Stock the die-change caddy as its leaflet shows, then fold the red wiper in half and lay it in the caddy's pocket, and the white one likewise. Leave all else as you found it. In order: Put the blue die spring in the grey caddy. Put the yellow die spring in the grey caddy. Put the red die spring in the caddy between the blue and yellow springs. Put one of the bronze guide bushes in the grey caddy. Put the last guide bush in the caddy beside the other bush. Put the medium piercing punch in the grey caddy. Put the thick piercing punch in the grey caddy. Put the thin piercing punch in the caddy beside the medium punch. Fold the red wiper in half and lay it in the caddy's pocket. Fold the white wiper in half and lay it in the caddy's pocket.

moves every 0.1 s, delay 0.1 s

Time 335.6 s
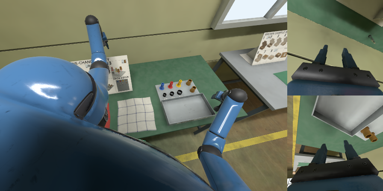C558 R630658335528586542417499556056e575639248 L417628439495595532408508461048e439599347

L449499481499494499500
L450500479499495500500
L451501477499495500500
L451503476500495500500
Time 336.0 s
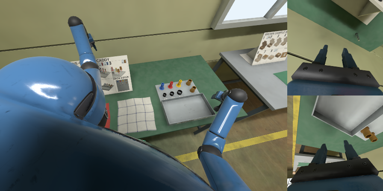C558 R630658335528586542417499556056e575639248 L394627431494595530412509454048e428598344

L452504475500495500500
L456505475499495500500
L473503484
L491500495
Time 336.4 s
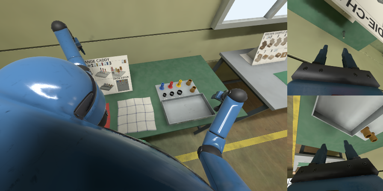C558 R630658335528586542417499556056e575639248 L373629420492595529415509447048e417598338

hold
hold
R500500500 L501500500
hold
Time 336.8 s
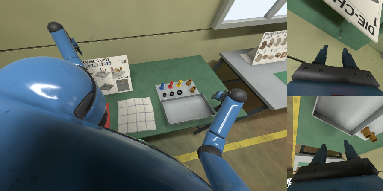C558 R630659335528586542417499556056e575639248 L371629419492596528416508447048e416598338

hold
L500500499
hold
hold
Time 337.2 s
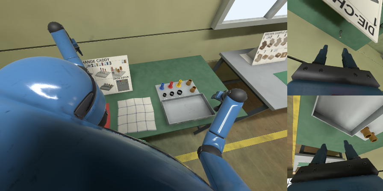C558 R630658335528586542417499556056e575639248 L371630419492596528416508447048e416598338

hold
L480504487501498500500
L461508475501496501500
L454512468500495501500
